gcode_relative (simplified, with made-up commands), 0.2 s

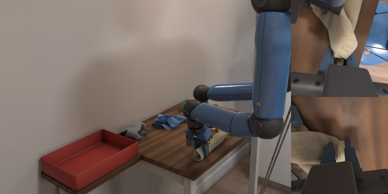R 456 8 13, 1 1 -100, 99 -10 1, 23. L 392 89 20, 4 -34 -94, -99 -10 0, 23. Base. Camera -336 1121 702, 67 -66 -33, -71 -70 -5

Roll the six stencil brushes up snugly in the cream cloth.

T1 G91 G1 X-1.8 Y0.0 Z0.0 A-0.1 B0.1 C0.0 S20.8
T2 G91 G1 X0.0 Y0.0 Z0.0 A0.0 B0.0 C0.0 S20.6
